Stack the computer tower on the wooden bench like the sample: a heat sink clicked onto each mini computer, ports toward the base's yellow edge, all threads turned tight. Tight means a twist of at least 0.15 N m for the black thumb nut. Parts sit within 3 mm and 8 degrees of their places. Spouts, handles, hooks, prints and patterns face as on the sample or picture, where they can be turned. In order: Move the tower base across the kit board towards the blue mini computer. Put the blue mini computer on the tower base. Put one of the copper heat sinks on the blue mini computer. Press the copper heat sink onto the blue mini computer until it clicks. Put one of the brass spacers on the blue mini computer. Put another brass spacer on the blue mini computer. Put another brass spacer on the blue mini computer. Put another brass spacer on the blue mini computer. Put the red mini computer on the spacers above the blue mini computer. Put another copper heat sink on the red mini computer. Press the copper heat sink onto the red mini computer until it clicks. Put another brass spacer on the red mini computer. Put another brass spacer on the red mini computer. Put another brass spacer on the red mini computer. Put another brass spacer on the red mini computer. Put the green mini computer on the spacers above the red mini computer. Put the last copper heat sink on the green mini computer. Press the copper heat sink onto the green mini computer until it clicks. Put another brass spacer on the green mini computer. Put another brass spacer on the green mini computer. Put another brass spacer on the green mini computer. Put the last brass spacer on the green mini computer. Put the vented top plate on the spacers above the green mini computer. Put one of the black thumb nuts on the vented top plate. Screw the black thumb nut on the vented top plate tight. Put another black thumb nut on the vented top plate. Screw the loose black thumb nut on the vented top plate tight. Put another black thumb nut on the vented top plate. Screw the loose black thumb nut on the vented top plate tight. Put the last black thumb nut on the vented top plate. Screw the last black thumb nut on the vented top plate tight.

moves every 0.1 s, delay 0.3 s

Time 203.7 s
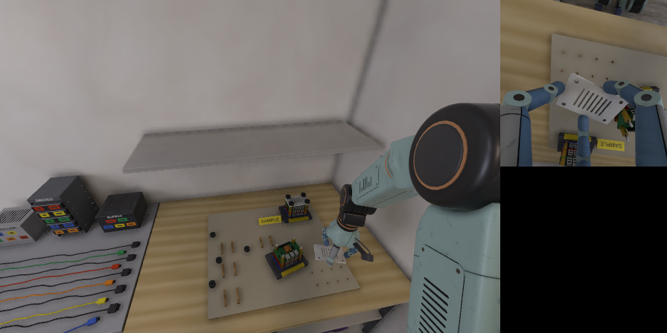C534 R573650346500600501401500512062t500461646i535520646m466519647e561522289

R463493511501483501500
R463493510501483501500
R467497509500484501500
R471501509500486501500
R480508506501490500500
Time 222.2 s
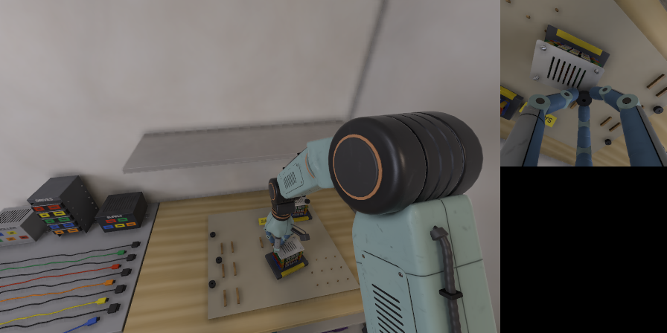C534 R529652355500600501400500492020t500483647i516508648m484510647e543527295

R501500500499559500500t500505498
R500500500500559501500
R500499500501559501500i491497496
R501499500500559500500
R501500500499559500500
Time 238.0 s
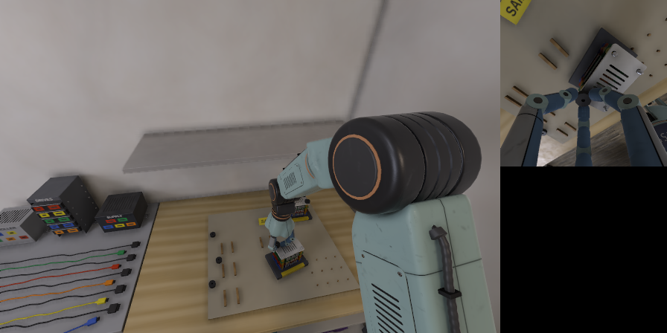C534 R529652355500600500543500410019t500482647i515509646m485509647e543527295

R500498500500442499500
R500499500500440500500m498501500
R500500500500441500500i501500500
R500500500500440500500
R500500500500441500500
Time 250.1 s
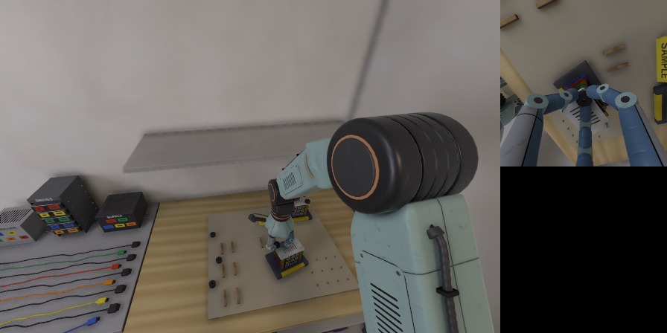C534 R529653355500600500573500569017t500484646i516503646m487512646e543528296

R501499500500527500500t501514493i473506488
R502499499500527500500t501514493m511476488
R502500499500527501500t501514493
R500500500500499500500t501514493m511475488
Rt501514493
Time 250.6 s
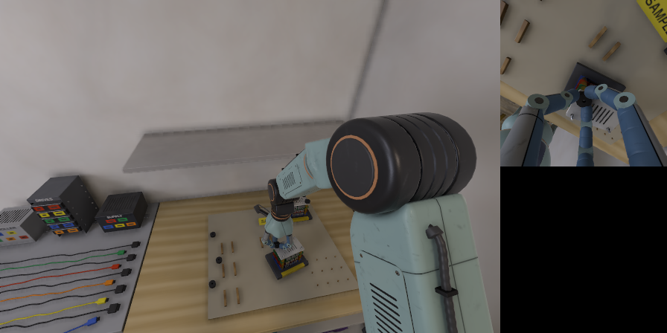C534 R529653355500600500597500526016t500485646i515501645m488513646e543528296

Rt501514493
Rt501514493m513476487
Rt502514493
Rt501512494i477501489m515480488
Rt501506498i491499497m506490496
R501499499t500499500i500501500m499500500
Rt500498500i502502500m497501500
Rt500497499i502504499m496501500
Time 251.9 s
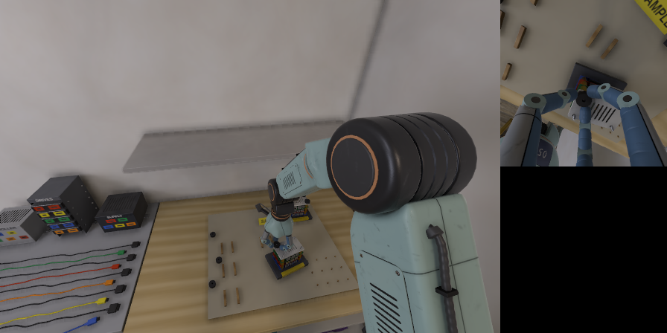C534 R529653355500600500596500527024t500481645i518505645m483513646e543528296

R494480499500490500500i502506501m497500500
R489485500500481500500
R483493500500472500500m499499500
R479501500500465500500
R476507500500461500500
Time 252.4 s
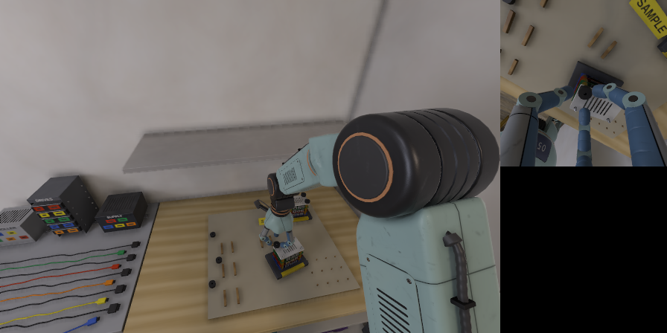C534 R527646355500600500593500537034t500475646i522511646m479514646e542525292

R474510499500457500500
R473512499500455500500
R473513499500455500500
R473512500500454500500
R473512499500454500500
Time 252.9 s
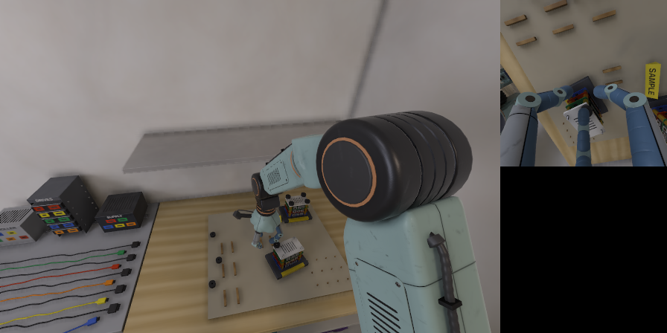C534 R515648355500600500544500590035t500474646i522512646m478513646e536528294

R472512499500454500500
R473512499500455500500
R473512499500454500500
R473512500500455501500
R473512499500454501500
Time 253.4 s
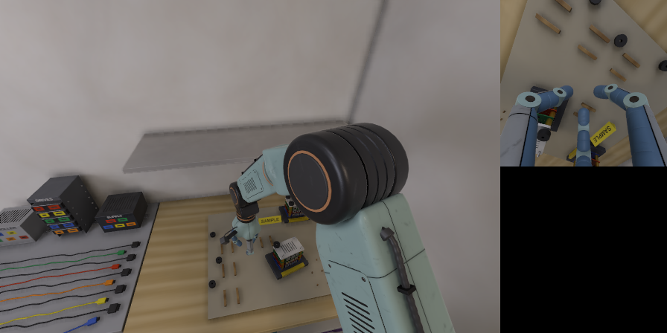C534 R499655355501600500459500591035t500474646i522512646m478513646e528534298

R474512499500454500500
R474511499500456500500
R474512499500457500500
R479510499501465500500
R486506500501475501500
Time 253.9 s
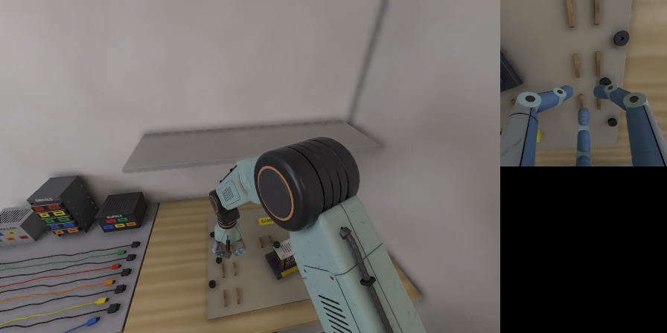C534 R486661354500600500407500536035t500474646i522512646m478513646e521539301

R492503500500485501500
hold
R500501500500499500500
R500500500
hold
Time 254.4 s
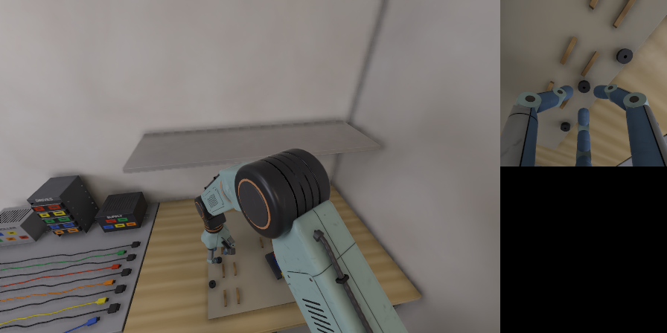C534 R476665354500600500402500478035t500474646i522512646m478513646e515544303

R500508500
R500518500
R500523501
R500521501
R500514500
hold
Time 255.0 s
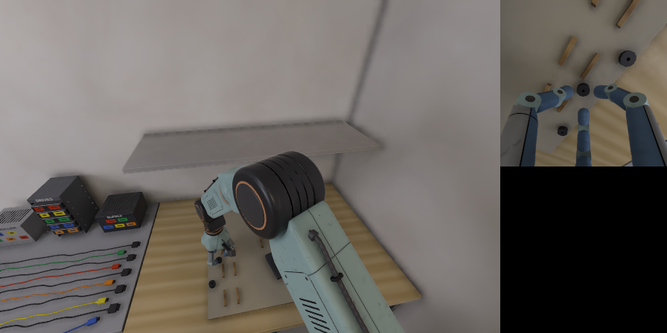C534 R476669354500600500402500478035t500474646i522512646m478513646e513546304

hold
Rt500502500i498499500m502499500
Rt500506500i496498500m504497500
Rt500504499i495497498m505497498
Rt500505500i496498500m504498500
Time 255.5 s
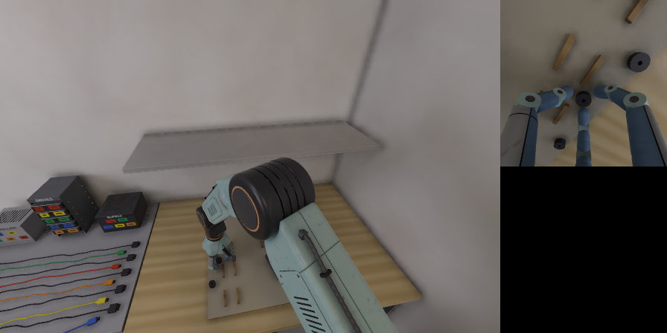C534 R476675354500600500402500478034t500475646i522512646m478513646e512550306

Rt500504501i497498501m503498501
Rt500503501i498499501m502499501
Rt500503500i496498500m504498500
Rt500503498i496498498m504498498
Rt500505497i493496496m507496496
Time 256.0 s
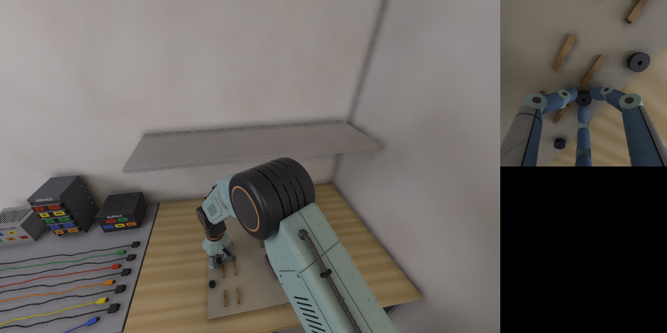C534 R476675354500600500402500478022t500482647i517510647m483510647e512550306

R501493500
R503482500500498500500i495497497m505497497
R511474498500492500500
R523470496500485500500
R534470494500478500500
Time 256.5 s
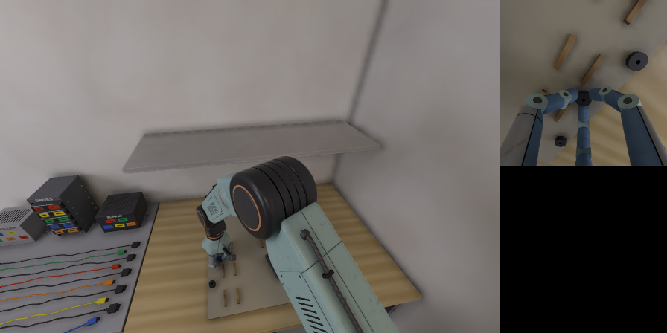C534 R477672354500600500403500477019t500483646i515509646m485509646e513547305

R540475493500473499500
R543480493500471499500
R545482493500470499500
R546482493500470499500
R545482493500470499500
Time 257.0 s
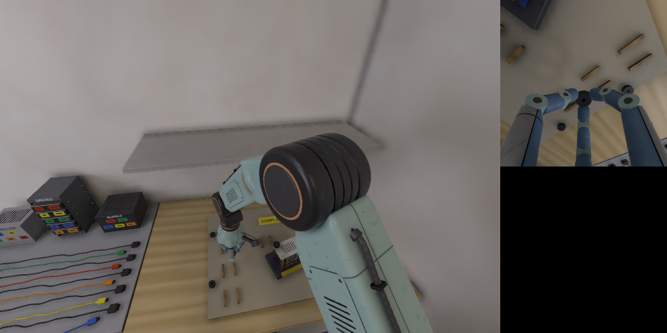C534 R495657351500600500421500439019t500483646i515509646m485509646e526533297

R546482493500469499500
R545484493499470499500
R542487493499471499500
R539491494500473499500
R529499496500480499500
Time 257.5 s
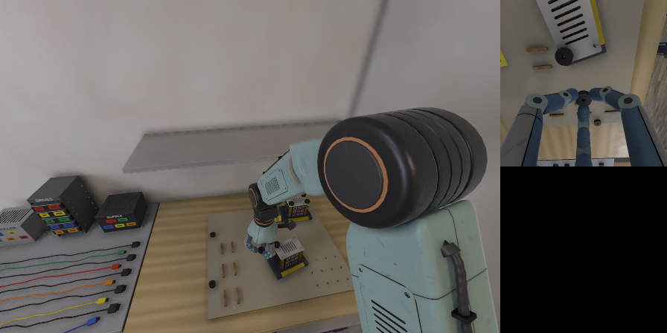C534 R520647347499600500467500406019t500483646i515509646m485509646e540523288

R516508498500488499500
R507509499500494500500
R502504500500498500500
hold
hold
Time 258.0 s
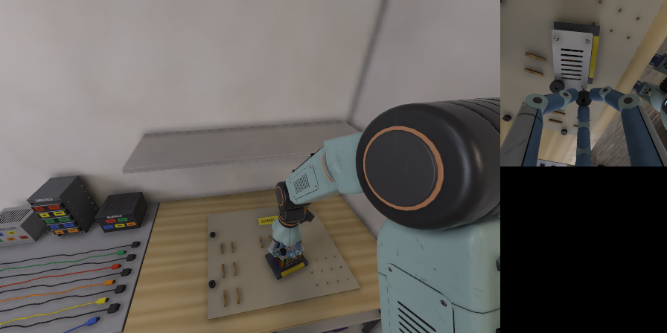C534 R533648344500600500498500400019t500483646i515509646m485509646e545521286

R500500500
R500502501
R501504502
R501505501
R500506500
R500506500i495496498m504496498
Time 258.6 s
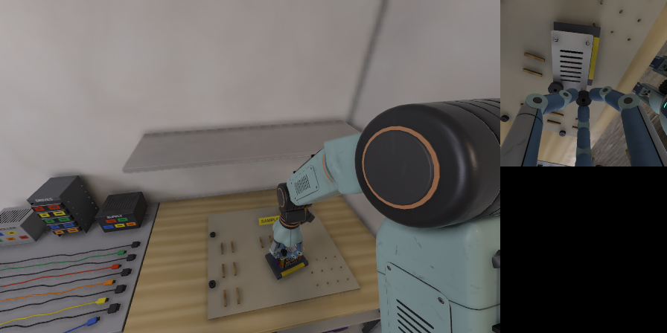C534 R534649345500600500499500400019t500483646i515509646m485509646e546522287

R500505500
R500505500
R500505500
hold
R500500500
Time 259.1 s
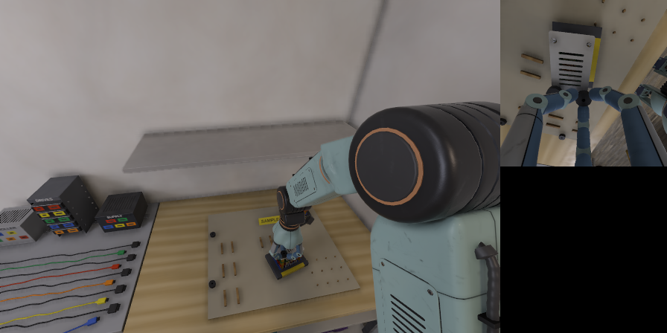C534 R534651345500600500499500400019t500483646i515508646m484508646e545523289

hold
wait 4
R500500500500525500500
R500500500500550500500
R500500500500559500500
R500500500500558500500
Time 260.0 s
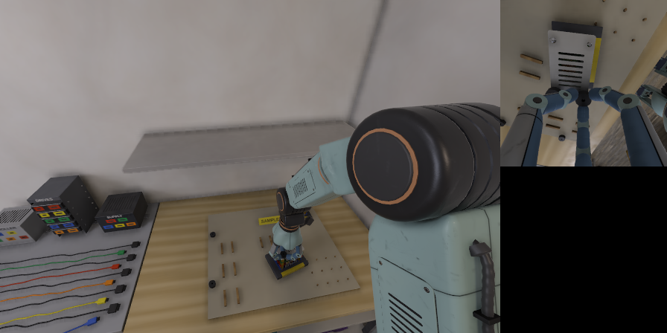C534 R534652345500600500494500400019t500483646i515508646m484508646e545523289

R501501500500559500500
R501501500500559500500
R500500500500559501500
R500500500500559501500
R501501500500559500500
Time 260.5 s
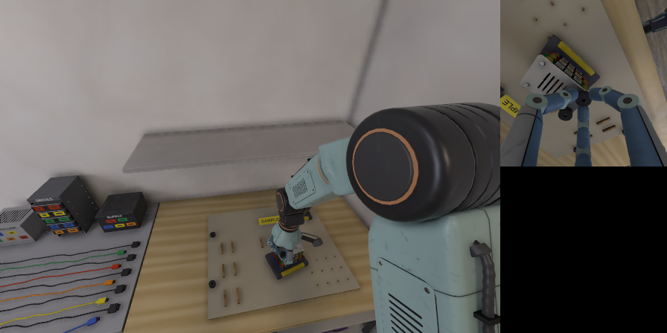C534 R534652345500600500413500451019t500483646i515508646m484509646e545523289

R500501500500558500500
R500500500500559501500
R501500500500558501500
R500501500500558501500
R500501500500559500500
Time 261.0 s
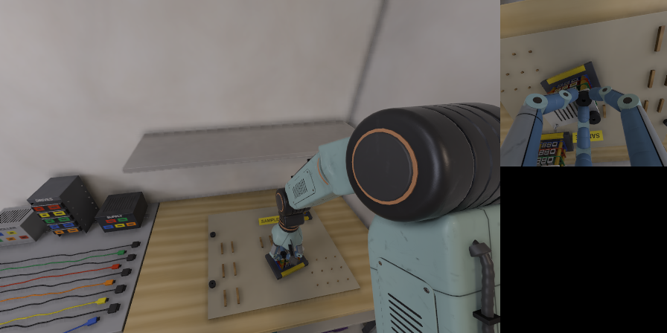C534 R534652345500600501425500566019t500483646i515508646m484509646e545523289

R500500500500560500500
R500500500500559501500
R500501500500559501500
R500501500500558501500
R500500500500559500500
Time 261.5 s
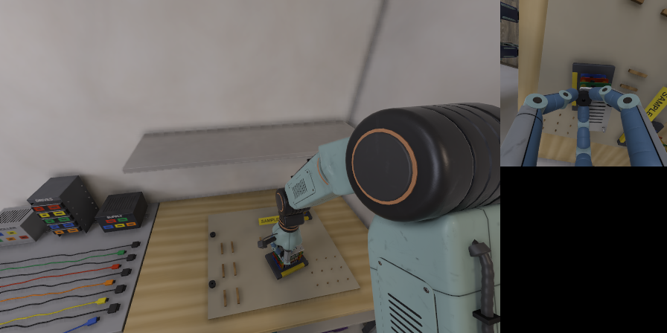C534 R534652345501600500527499596019t500483646i516508646m484509646e545523289

R500500500500560500500
R500501500500559501500
R500501500500560501500
R500501500500559500500
R500501500500558500500
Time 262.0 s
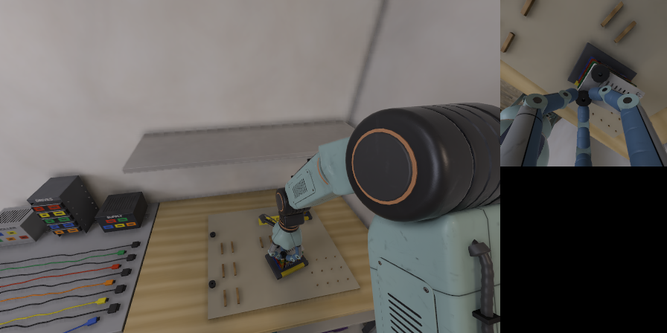C534 R534652345501600500596499529019t500483646i516508646m485509646e545523290

R500501500500559500500i494498497
R500500500500554500500
R500500500500535500500
R500501500500513500500
hold
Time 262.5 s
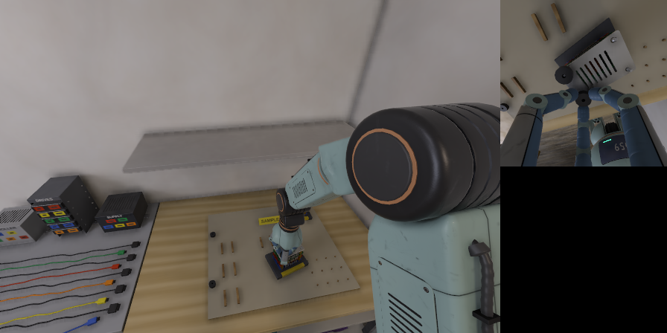C534 R534652345500600500568500426019t500483646i515508646m484508646e545523290

hold
R500500500t500503499i496498499m503497499
R500499500500496500500t500501500i499499500m501499500
R500498500500475500500t500499500i501501500m499501500
R500497500500453500500t500498500i502501500m498501500
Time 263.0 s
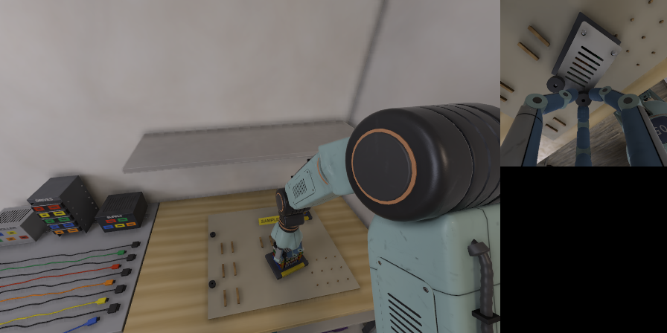C534 R534652345500600500541500409019t500482646i515508646m484508646e545523290

R500497500500443500500
R500497500500441500500
R500498500500441500500
R500499501500441500500t500499500m500501500
R500500501500442500500t500498500i501501500m499501500
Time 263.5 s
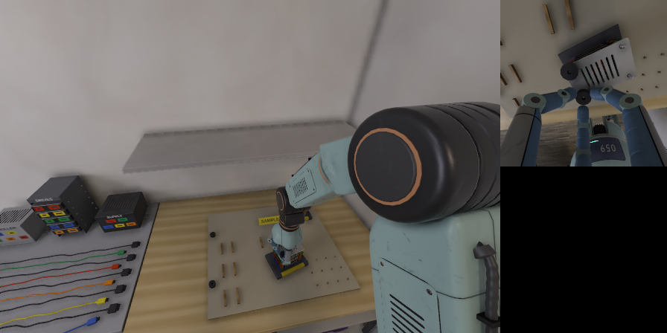C534 R534651345500600500595500468024t500480646i517510646m482509646e545523289

R500500500500440500500
R500500500501441500500i501501500m499501500
R500500500501441500500
R500500500500442499500
R500500500500440499500
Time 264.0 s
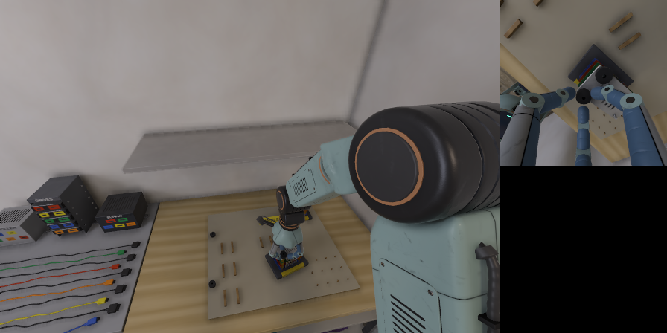C534 R534651345500600500569500572027t500478646i518510646m481510646e545523288

R500500500500441499500
R500500500500440499500
R500500500500442500500
R500500500500442500500
R500500500500440499500
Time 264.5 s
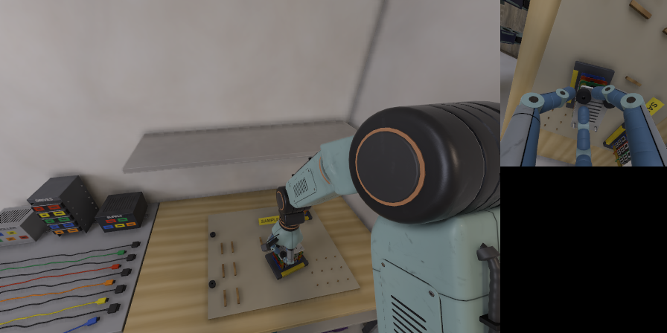C534 R534651345500600501465500594027t500478646i519511646m481511646e545523288

R500500500500441499500
R500500500500440499500
R500500500500441499500
R500500500500441500500
R500500500500441500500
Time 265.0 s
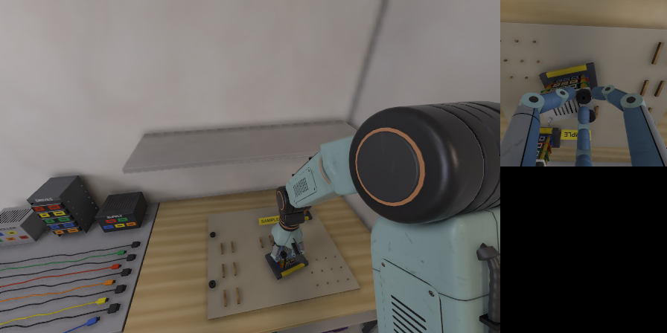C534 R534651345500600501400500509027t500478646i519511646m481511646e545523288

R500501500500441499500
R500503500500441499500
R500503500500440500500
R500503500500445500500
R500502500500466500500
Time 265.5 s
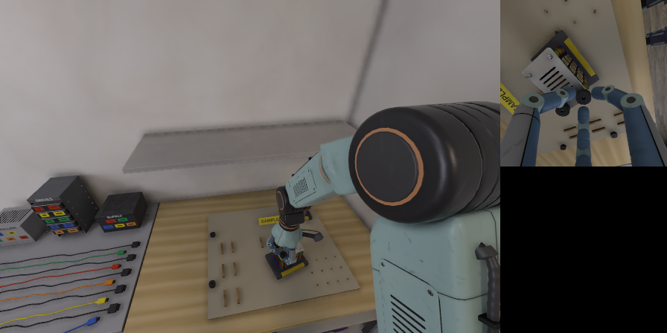C534 R534651345500600500448500414027t500478646i519511646m481511646e545523289

R500501500500488500500
hold
hold
R501500499500525500500t500504500i496498500m504498500
R501500499500550500500
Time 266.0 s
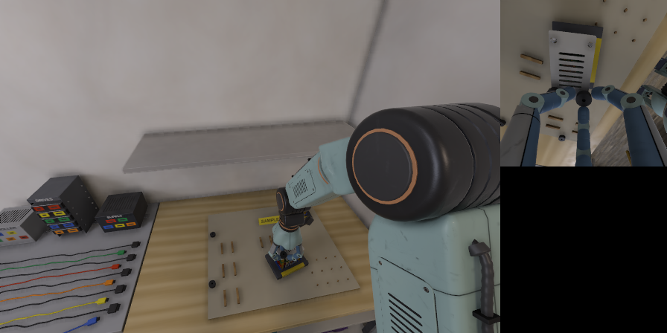C534 R534652345500600500499500400027t500478646i519511646m481511646e545523290

R500500500500559500500t500504500
R500500500500559500500t500499500i496498500m499500500
R500500500500560500500t500499500i496498500
R500500500500560501500t500503499i498499499m503497499
R500500501500559501500t500507498i494497497m508495497
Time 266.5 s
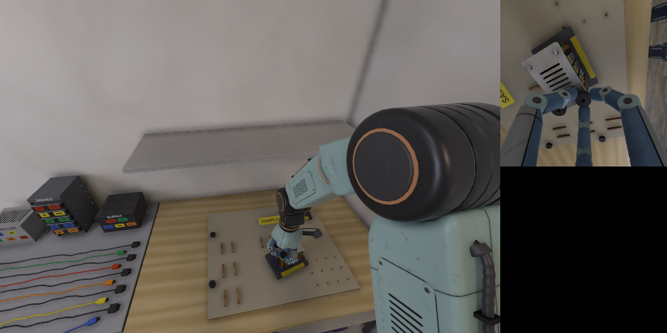C534 R534652345500600500427500432021t500481647i515509647m484511647e545523289

R500500501500558500500i493498496
R500500501500558500500
R500500500500558501500m506495497
R500500501500559501500
R500500501500559500500
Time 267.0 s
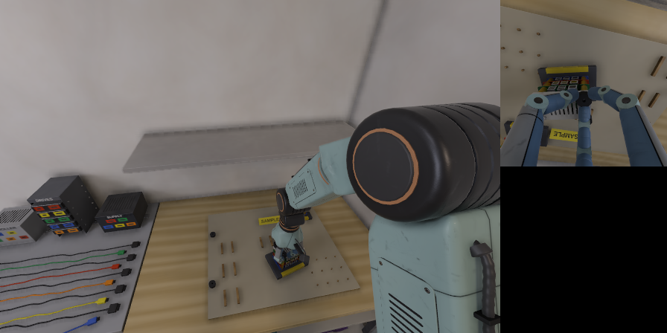C534 R534652345500600500407500538018t500484646i516507646m485510646e545523289

R500500501500559500500
R501500501500559501500
R501500500500558501500
R501500500500559500500
R501500500500559500500
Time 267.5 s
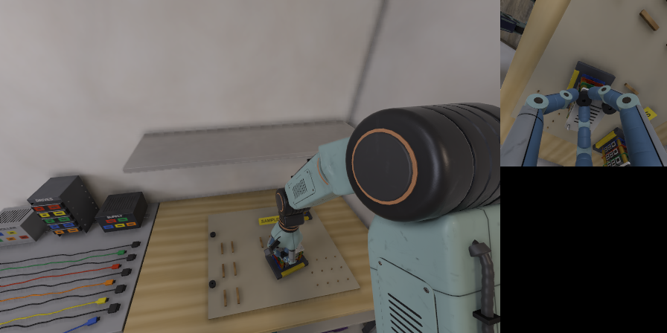C534 R534652345500600500494500600018t500483646i516506646m485510646e545523290

R501500500500559501500
R501499500500560501500i491500497m505495497
R501499500500558500500
R501500500500559500500
R501500499500559500500
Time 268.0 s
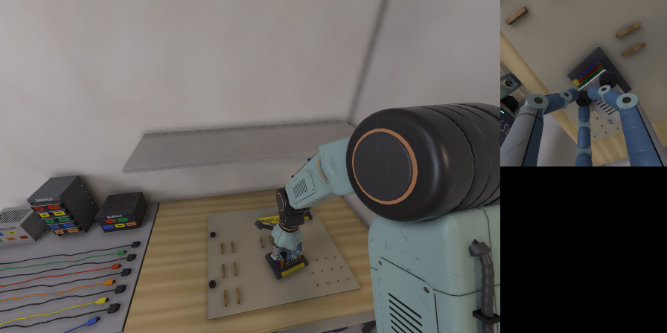C534 R534652345500600500587500549018t500483646i516506646m485509646e545523289

R501500499500559500500
R501500499500559500500
R501499499500560501500
R500499499500555501500
R500500499500534500500
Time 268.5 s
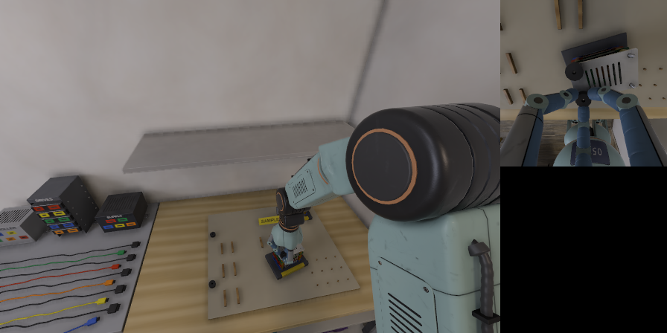C534 R534652345500600500582500442018t500483646i515507646m484509646e545523289

Ri493499497m507497497
Rt500504498i495500498m506498498
R500499499500500500500i494500498
Ri495499498m505497498
Rt500501499i498500499m502499499
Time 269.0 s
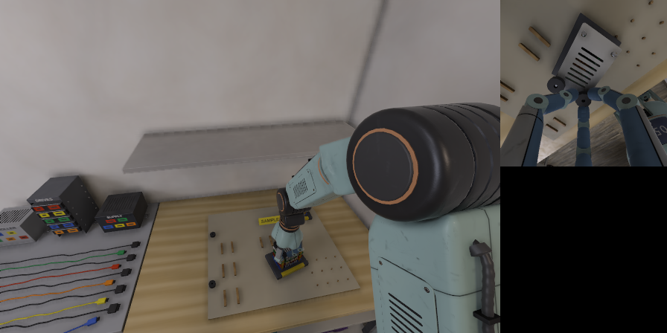C534 R534652345500600501541501409019t500483646i515507646m484510647e545523289

R500499499500495500500t500499500i501500500m499500500
R500497499500475499500t500497500i503502500m497502500
R500496499500453499500t500497500m497502500
R500497500500443500500m498501500
R500498500500440500500i502501500
R500498501500441499500t500499500i501502500
R500499500500442499500
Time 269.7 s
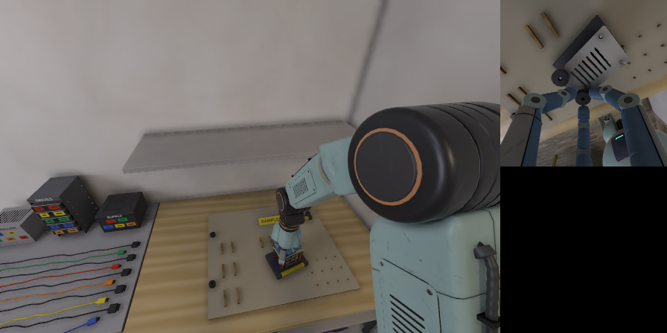C534 R534651345500600500579500439025t500479646i518508646m482511647e545523289

R500500500500442500500
R500500500500441500500i500501500
R500500500500440500500
R500500500500440499500
R500500500500441499500
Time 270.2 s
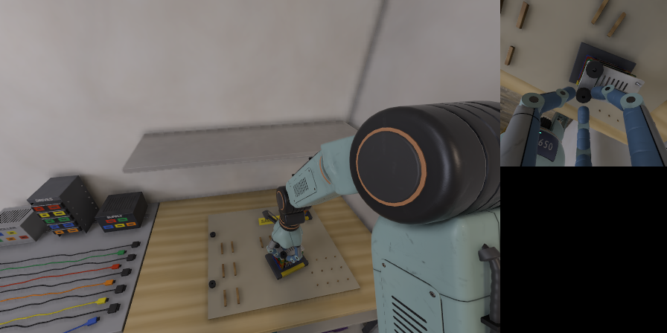C534 R534651345500600501590500544027t500478646i519510646m481511647e545523288

R500500500500441500500
R500500500500442500500
R500500500500440499500
R500500500500441499500
R500500500500441499500
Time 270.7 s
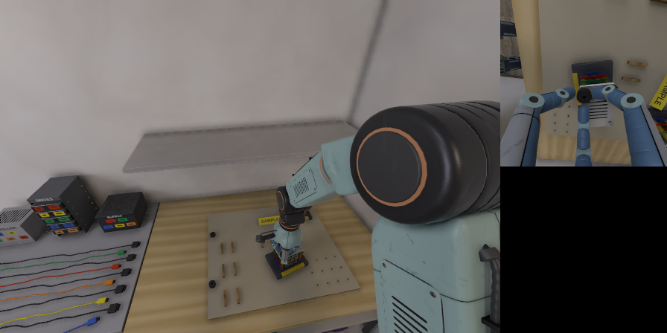C534 R534651345500600501499499600027t500478646i519511646m481511647e545522288

R500500500500440499500
R500500500500441500500
R500500500500440500500
R500500500500441499500
R500500500500442499500
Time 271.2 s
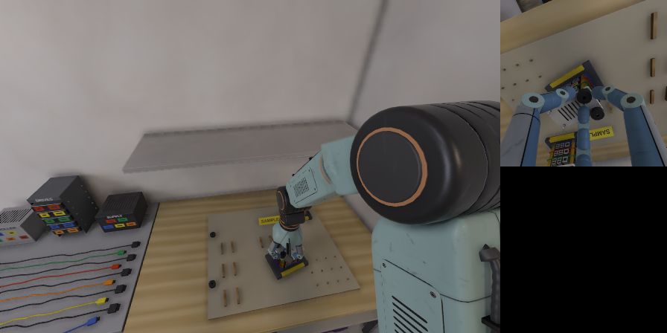C534 R534651345500600501409500542027t500478646i519511646m481511647e545522288

R500501500500442499500
R500502501500441499500
R500503500500441500500
R500503500500441500500
R500503500500445500500
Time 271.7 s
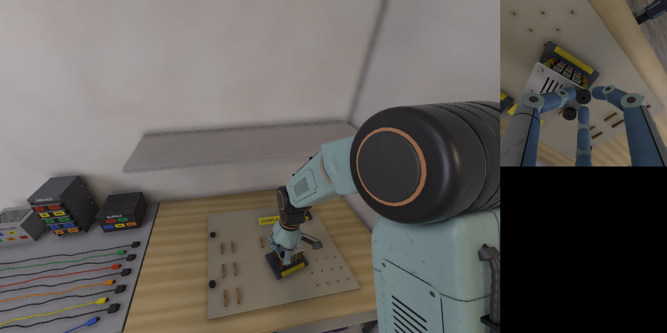C534 R534651345500600500423500436027t500478646i519511646m481511647e545523289

R500502500500466500500
R500501500500488500500
hold
hold
R500500500500525500500t500504500i496498500m504498500
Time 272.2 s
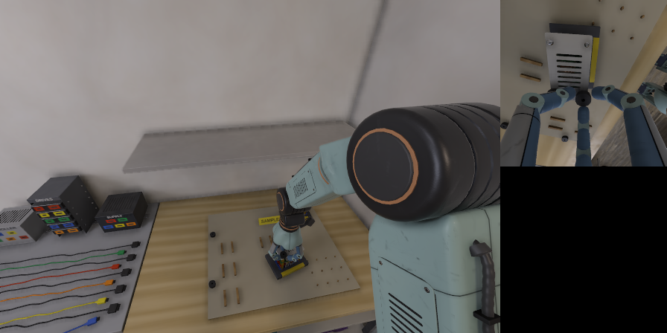C534 R534652345500600500499500400027t500478646i519511646m481511647e545523290

R500500500500550500500
R500500500500559500500t500504500i496498500m505498500
R500500500500559500500t500504500i496498500m502499500
R500500500500559500500t500501500i499499500m502498499
R500500500500560501500t500503498i494497497m506495497
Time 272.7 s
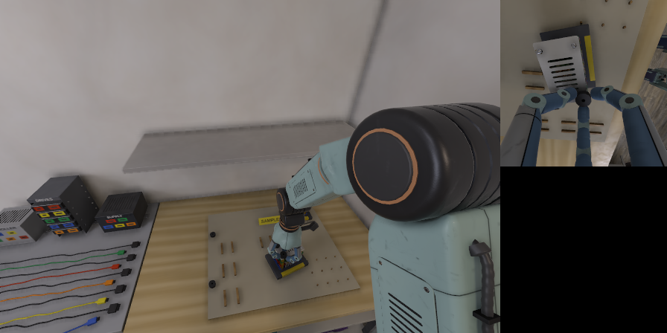C534 R534652345500600500453500412021t500481646i516509647m484510647e545523289

R500500500500560501500t500505498i493496496m508494496
R501500500500560500500t500505498m507494496
R501500500500558500500
R500500500500559501500
R501500500500558501500
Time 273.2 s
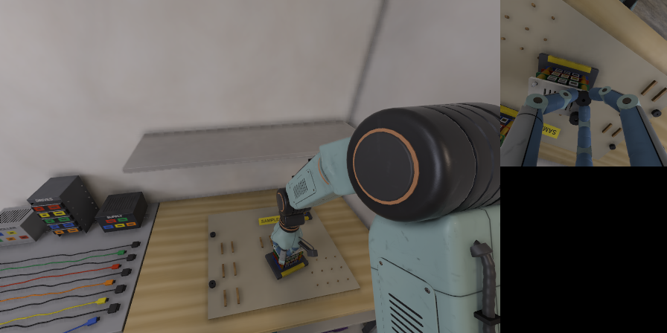C534 R534652345500600500400500494019t500483646i515508647m485510647e545523289

R501500500500559500500i493497497m505494497
R500500500500559500500
R501499500500560501500
R501499500500560501500
R501500500500558501500
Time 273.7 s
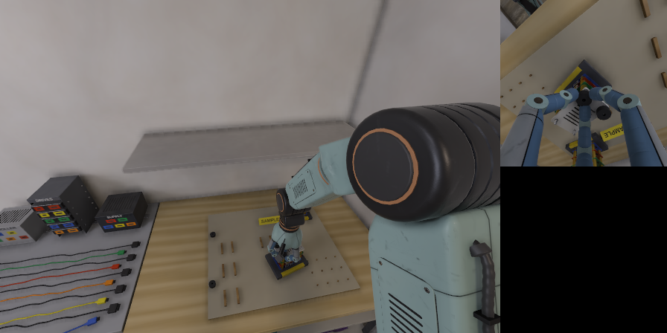C534 R534652345501600501461500592019t500483646i516509646m486510647e545523289

R500500500500560501500
R500499500500560500500
R501500500500560500500
R501500499500560501500
R500499499500559501500
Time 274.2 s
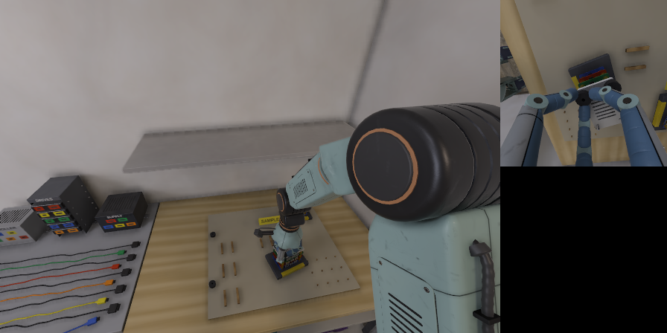C534 R534652345500600500566500575019t500483646i515508646m486510647e545523289

R500499500500558500500
R500500500500558500500
R500500500500559500500
R500499500500559500500
R500499500500555501500
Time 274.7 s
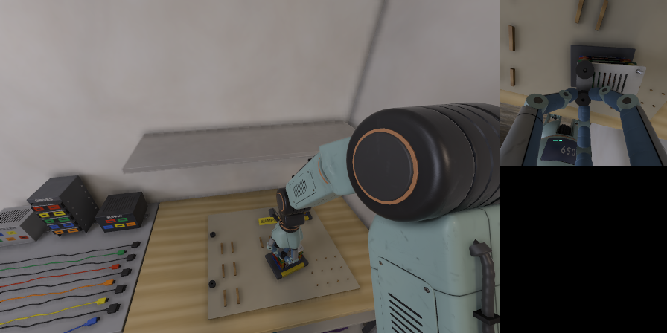C534 R534652345500600500596500472019t500482647i515508646m486509647e545523290

R500500500500533501500
R500500500500511500500
hold
R500499500
Ri495498498m504494498
